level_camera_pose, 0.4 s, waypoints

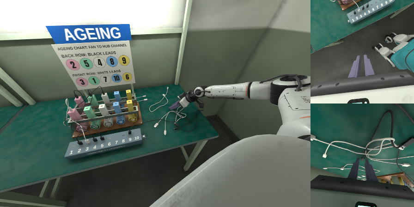R 129 538 557, -48 80 36, -59 0 -80, 22. L -384 225 -13, 0 100 0, 100 0 -4, 14. Base. Head -31 42. Camera 566, 0 67 74, 100 0 0
R532634389452580536441500420022 L404556247500600500600500496014 B500500500 E500500

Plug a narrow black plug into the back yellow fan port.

R532637390452580536440500420022
